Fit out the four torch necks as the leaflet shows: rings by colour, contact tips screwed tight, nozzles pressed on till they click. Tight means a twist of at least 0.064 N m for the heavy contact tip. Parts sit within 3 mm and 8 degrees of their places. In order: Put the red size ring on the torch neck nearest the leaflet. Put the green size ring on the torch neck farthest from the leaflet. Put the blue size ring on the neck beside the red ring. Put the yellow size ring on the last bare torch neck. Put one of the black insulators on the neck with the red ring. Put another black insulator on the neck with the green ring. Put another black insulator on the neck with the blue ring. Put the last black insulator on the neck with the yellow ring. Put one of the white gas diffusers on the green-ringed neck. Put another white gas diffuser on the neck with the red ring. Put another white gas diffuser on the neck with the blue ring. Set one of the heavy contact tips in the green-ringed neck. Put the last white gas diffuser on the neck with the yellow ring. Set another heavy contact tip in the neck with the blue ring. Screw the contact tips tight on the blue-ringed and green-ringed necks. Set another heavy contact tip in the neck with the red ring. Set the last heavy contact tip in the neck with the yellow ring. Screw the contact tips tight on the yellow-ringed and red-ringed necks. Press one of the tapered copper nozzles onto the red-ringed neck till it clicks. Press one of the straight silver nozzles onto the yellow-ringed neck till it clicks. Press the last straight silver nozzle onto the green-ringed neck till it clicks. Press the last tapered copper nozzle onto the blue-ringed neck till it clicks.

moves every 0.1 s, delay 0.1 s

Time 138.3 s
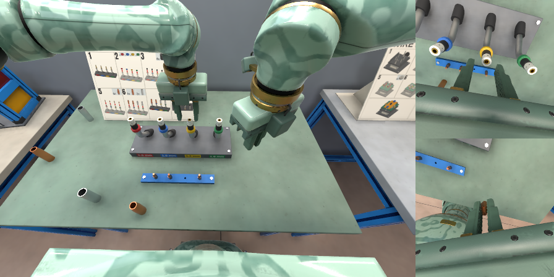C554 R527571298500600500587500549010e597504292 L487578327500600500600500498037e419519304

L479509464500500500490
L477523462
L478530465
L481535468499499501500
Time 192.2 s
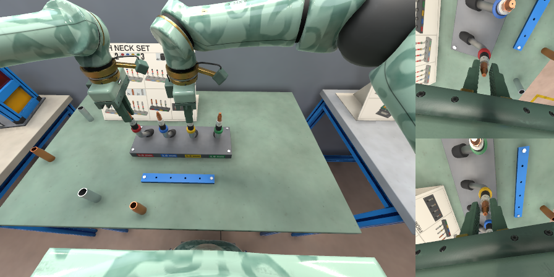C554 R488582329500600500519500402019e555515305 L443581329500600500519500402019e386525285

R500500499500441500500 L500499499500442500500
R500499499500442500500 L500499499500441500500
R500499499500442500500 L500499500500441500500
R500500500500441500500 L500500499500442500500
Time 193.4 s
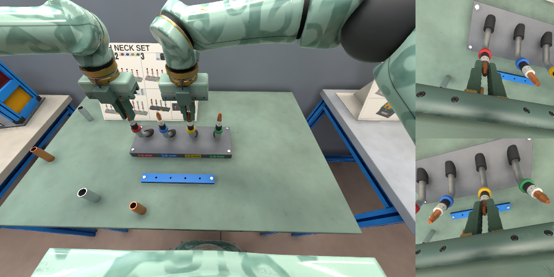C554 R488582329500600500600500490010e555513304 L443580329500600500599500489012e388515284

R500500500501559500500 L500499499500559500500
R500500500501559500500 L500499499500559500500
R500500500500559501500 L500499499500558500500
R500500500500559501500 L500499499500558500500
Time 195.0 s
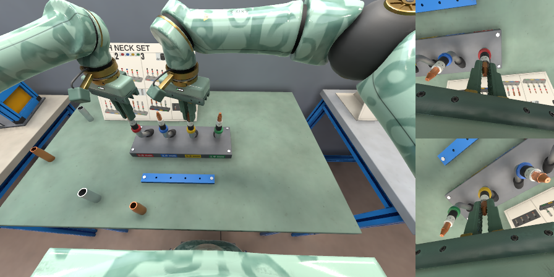C554 R488582329500600500410500544010e557521306 L443581330500600500411500545012e387539286

R500499500500559500500 L501499499499558500500
R500499500500559500500 L501499499499559499500
R500499500500558500500 L501499499500559499500
R500499500500554500500 L501499498500555499500
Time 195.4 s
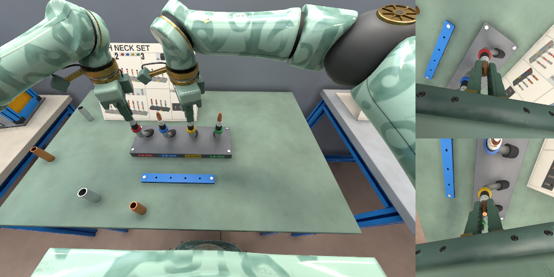C554 R488582329500600500476500597010e557524306 L443581330500600500477500597012e388545287

R500499500500535500500 L501499499500534500500
L501499499500512500500
hold
hold
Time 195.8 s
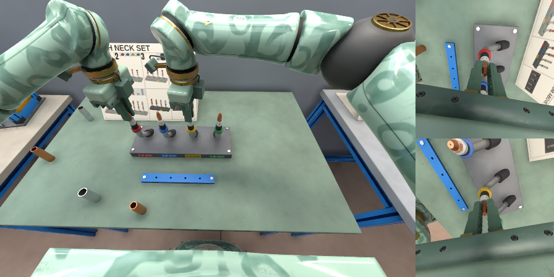C554 R488582329500600499517500599010e557526307 L443581330500600500518500598012e389549287

R500499500501476500510 L501499498500475500510
R500499500501451500509 L501499498500451500508
R500500499500441500500 L500499499500442500500
R500499499500441500500 L500499500500441500500
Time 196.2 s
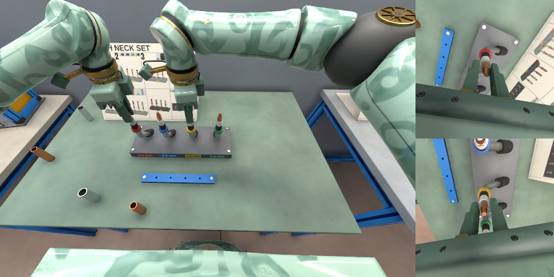C554 R488582329500600500472500596019e557524307 L444581329500600500473500596020e388546287

R500499500500441500500 L500500500500441500500
R500499499500441500500 L500500500501441500500
R501500499500442500500 L500499499501441500500
R500500499500442500500 L500499499500442500500
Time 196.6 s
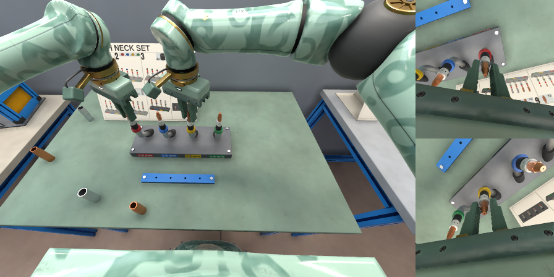C554 R488582329500600500413500550019e556521306 L444581330500600500414500550020e387539287

R500499500501441500500 L500499499500442500500
R500499500501441500500 L499499500500442500500
R501499499500442500500 L500499499500442500500
R500499499500442500500 L500499499500441500500
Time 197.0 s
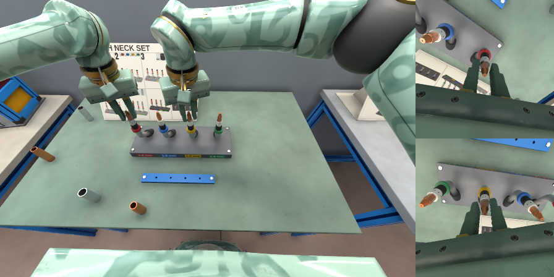C554 R488582329500600500410500455019e556518305 L443581330500600500410500456020e386533286

R500499500500442500500 L500499500500441501500
R500500500500441500500 L500499500500442501500
R500500499500441500500 L500499499501442500500
R500499499501442500500 L500499499501442500500
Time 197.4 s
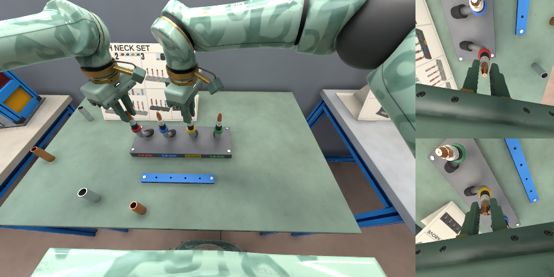C554 R488582329500600500466500406019e556516305 L444581330500600500465499406020e386528285

R500499499501442500500 L500499499500442500500
R501499500500441500500 L501500500500441500500
R501499500500441499500 L500500500500441500500
R500499499500442499500 L500499499500442500500
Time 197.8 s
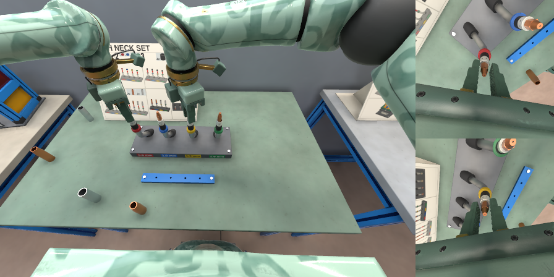C554 R488582329500600500559500420019e555514304 L444581330500600500559500419020e386522285

R499500499500442500500 L500499499500442500500
R500500500500441500500 L500499499500442500500
R501499500500441500500 L500499500500441500500
R500499499500445500500 L500499500500445500500e504482497
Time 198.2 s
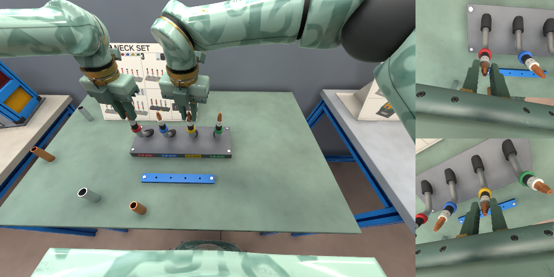C554 R488582329500600500600500494019e555513304 L443581329500600500600500493020e387517284

R500499499500466500500 L500499499500466500500
R500500499500492499481 L500499499500492500481
R500500500500522499500 L500500499500523500500
R500500500500546500500 L500500500500546500500
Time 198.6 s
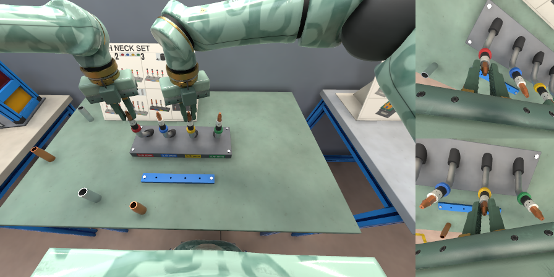C554 R488582329500600500596500529011e554513304 L443581330500600500596500528012e389512284

R500499500500557501500e504506502 L500500499500557500500
R500499500500559500500 L500500499500559500500
R500499500500559500500 L500500499500559500500
R500499500501559500500 L501500499500559500500
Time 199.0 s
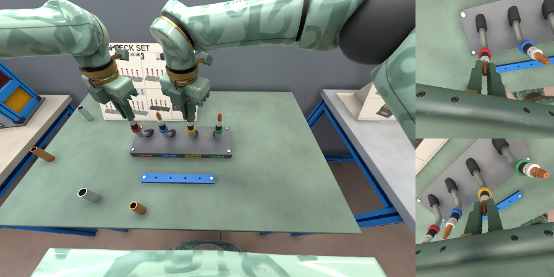C554 R488582329500600500586499449010e555514304 L443581329500600500585500448010e387518284

R500499500501559500500 L501500499500558500500
R500499500500559501500 L501500499500558500500
R500499500500558501500 L501500499500559500500
R500499500501558500500 L501500499499559500500
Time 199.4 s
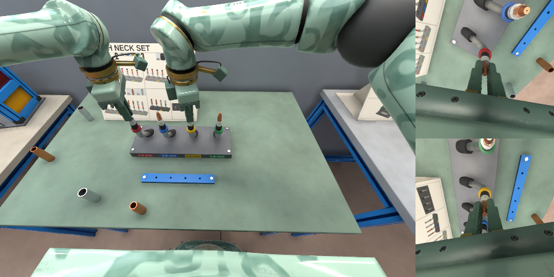C554 R488582329500600499516499401010e555515305 L443581330500600500515500401010e386524285

R500499500501559500500 L501500499499558500500
R500499500500559500500 L501500499500558500500
R500499500500558501500 L501500498500559499500
R500499500501558500500 L501500498499559499500
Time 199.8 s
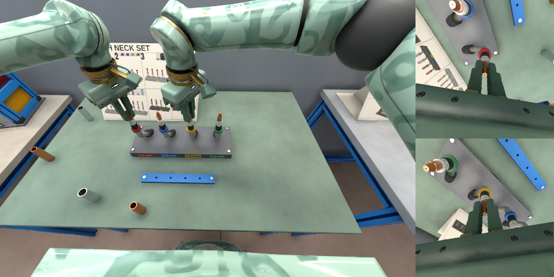C554 R488582329500600499434500424010e556517305 L443581330500600500434500425010e386530285

R500499500501559500500 L501500498499559500500
R500499500500559500500 L501500498500558500500
R500499500500559500500e502509502 L501500498499558500500
R500499500501559500500 L501500498499559500500
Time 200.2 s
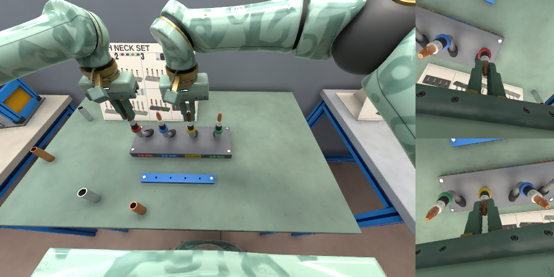C554 R488582329500600500400500502010e556518305 L443581330500600500400500502010e386536286

R500499500501558500500 L501500498499559500500
R500499500500558501500 L501500498500559500500
R500499500500559501500 L500500498499559500500
R500499500500559500500 L500500498499558500500
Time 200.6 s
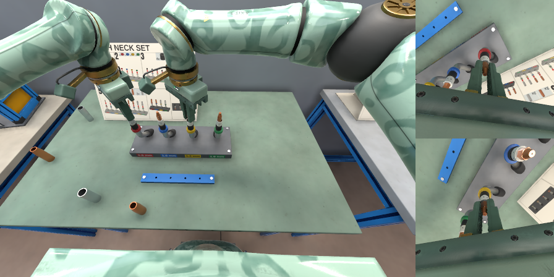C554 R488582329500600500437500578010e557522306 L443581330500600500438499578010e387542287

R500499500500558500500 L500500498499558500500
R501499500500554500500 L500500498500555500500
R501499500500535500500 L500500498500535500500
hold
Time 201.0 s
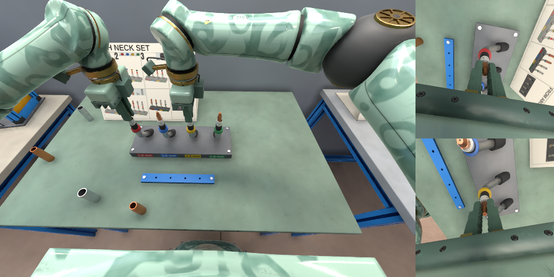C554 R488582329500600500512500599010e557525307 L443581329500600501514499599010e388548287

hold
hold
R500499500500476500510 L500500499500476500510
R500499500500451500509 L500500499500451500509
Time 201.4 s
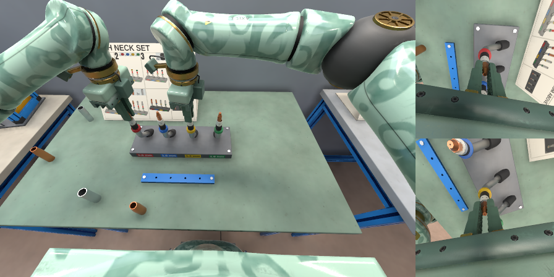C554 R488582329500600500517500598010e557525307 L443581330500600501518499598010e389549287

R500499499500441500500 L500499499500441500500
R500499499501441500500 L500499499500441500500
R501500499501441500500 L500499499500441500500
R500499499500441500500 L500499500501441500500
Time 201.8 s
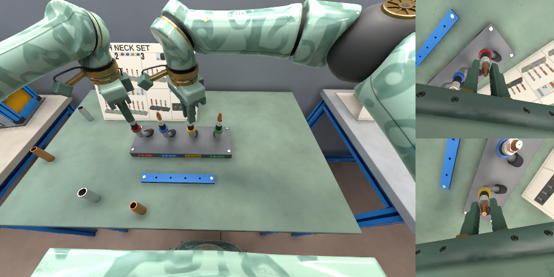C554 R488582329500600500434500575019e557522306 L443581329500600500435500576019e387542287

R500499500500442500500 L500499500501442500500
R500500500500442500500 L500499499500442500500
R500500499500441500500 L500499499500441500500
R500499499501441500500 L500499499501441500500
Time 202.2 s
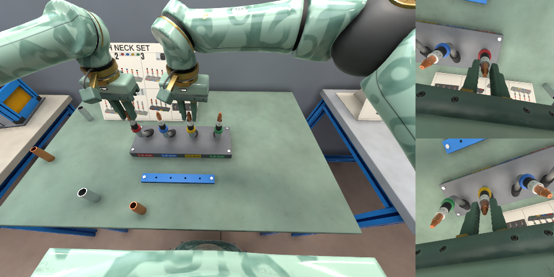C554 R488582329500600500400500498019e556519306 L443581329500600500400500498019e386536286

R500499499501442500500 L500499499501442500500
R500499500500442500500 L500499500500442500500
R500499500500441500500 L500499500500442500500
R501500500500441500500 L501499500500442500500
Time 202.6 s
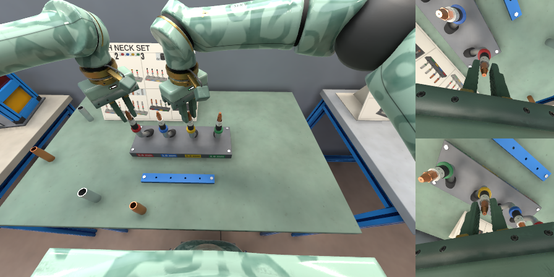C554 R488582329500600500437500422019e556517305 L443581329500600500437500422019e386530285

R501500499500442500500 L501499499500442500500
R500499499500442500500 L500499499500442500500
R500499499500441500500 L499499500500441500500
R500499500501441500500 L500499500500441500500
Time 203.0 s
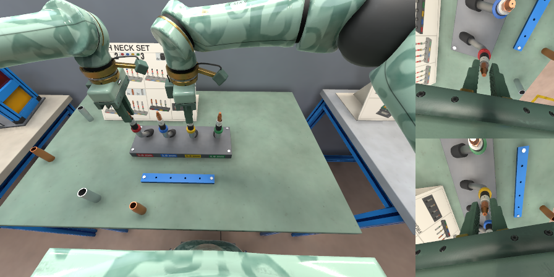C554 R488582329500600500520500402019e555515305 L443581329500600500519500402019e386525285

R500500500501442500500 L500500499500442500500
R500500499500442500500 L500500499500442500500
R500499499500441499500 L500499499500442500500
R500499500500441499500 L500499499500441500500
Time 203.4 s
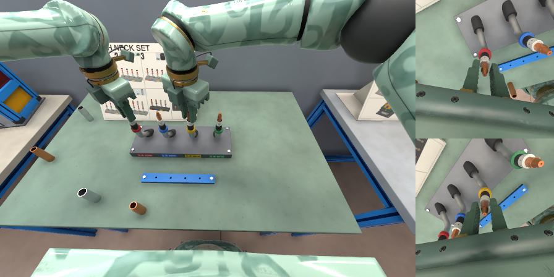C554 R488582329500600500588500452019e555514304 L443581329500600500587500451019e387520284

R500499500500442500500 L501499499500441500500e505484499
R500499499500446500500 L501499500500446500500
R501500499500466500500 L500499500500466500500
R500500499500491500481 L500500499500491500481
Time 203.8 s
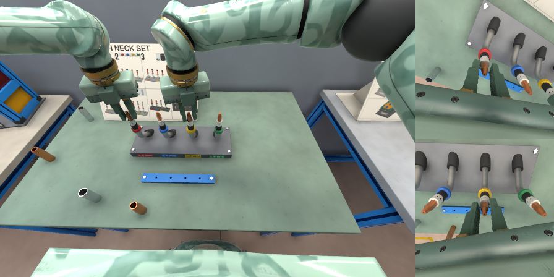C554 R488583329500600500595500530019e555513304 L444581330500600500596500529019e388514284

R500500500500522500500 L500499500500522500500
R500499499500546500500e502504501 L500499499500547500500
R500499500500557500500 L500499500500557500500
R500499500500559500500 L500499499500559500500
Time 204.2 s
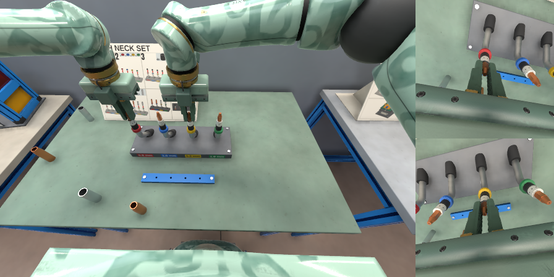C554 R488583329500600500599500490010e555514304 L444581329500600500599500489010e388516284

R500499500500559500500 L500499499500559500500
R500499500500559500500 L501499499500559500500
R500499500500559501500 L501499499500558500500
R500499500500558501500 L501499499500558499500
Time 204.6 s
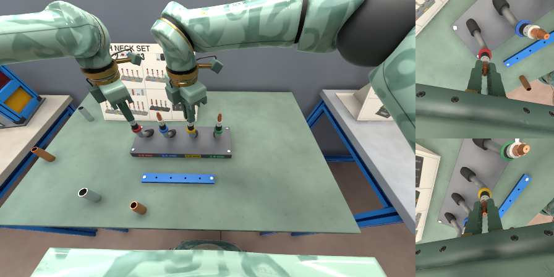C554 R488583329500600500556499417010e555515305 L443581330500600500555500417010e387522285

R500499500500558500500 L501499499500559500500
R500499500501559500500 L501499499500559500500
R500499500501559500500 L501499499499558500500
R500499500500558500500 L501499499499558500500
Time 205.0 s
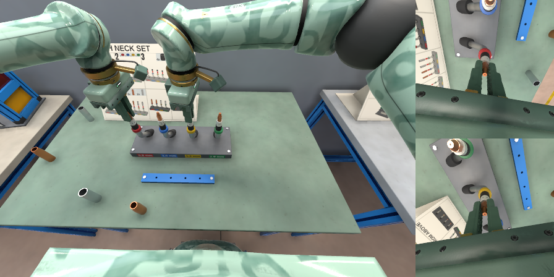C554 R488583329500600500472500404010e555516305 L443581330500600500472500404010e386528285

R500499500500558501500 L501499498500559500500
R500499500501559500500 L501499498500559500500
R500499500501559500500 L501499498499558500500
R500499500501559500500e502508502 L501499498499558500500
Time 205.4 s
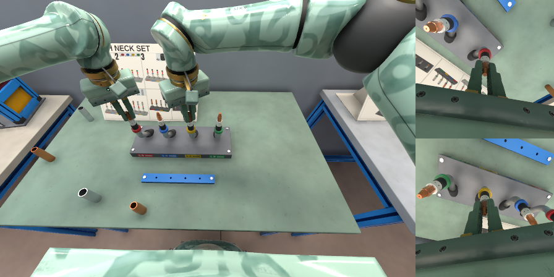C554 R488583329500600500409500459010e556518305 L443581330500600501408500460010e386534286

R500499500500559501500 L501499498499559500500e500510501
R500499500500558501500 L501499498499559500500
R500499500500558500500 L501499498499559500500
R500499500500559500500 L500499498499559500500
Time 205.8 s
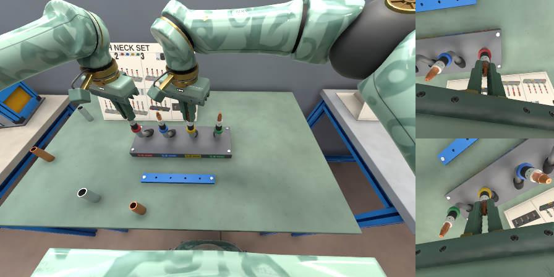C554 R488583329500600500410500543010e557520306 L443581330500600500411500545010e386538286

R500499500500559500500 L500499498499558500500
R501499500500559500500 L500499498499558500500
R501499500500559500500 L500499498499559500500
R501499500500554500500 L500499498500555500500
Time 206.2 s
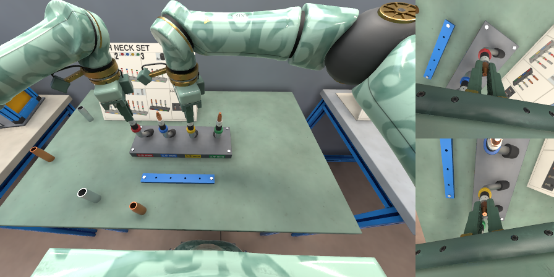C554 R488583329500600500476500597010e557523306 L444581329500600500477500597010e388544287

R501499500500534500500 L500499498500534500500
R500499500 L500499499500512500500
R500499500501503500500
hold
